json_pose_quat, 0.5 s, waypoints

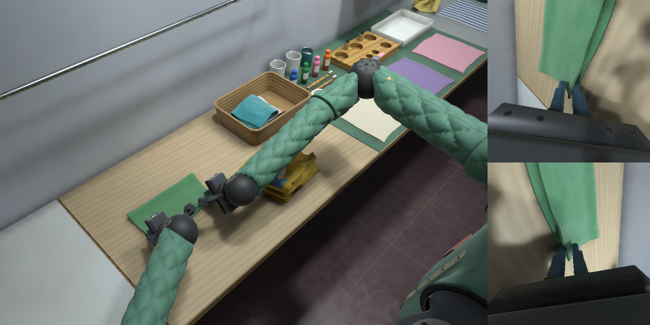R 794 87 28, 68 -4 -73, 73 0 68, 15. L 801 299 28, 68 0 -73, -73 0 -68, 15. Base. Camera 144 620 1027, 48 -51 -71, -71 -70 2
{"right": {"position": [0.794, 0.087, 0.028], "rotation": [0.273, 0.665, 0.651, 0.246], "gripper": 0.015}, "left": {"position": [0.801, 0.299, 0.028], "rotation": [0.258, -0.659, 0.658, -0.258], "gripper": 0.015}, "base": [0.000, 0.000, 0.000]}

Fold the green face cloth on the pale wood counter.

{"right": {"position": [0.765, 0.084, 0.051], "rotation": [0.261, 0.688, 0.637, 0.230], "gripper": 0.016}, "left": {"position": [0.772, 0.297, 0.048], "rotation": [0.250, -0.682, 0.644, -0.239], "gripper": 0.018}}
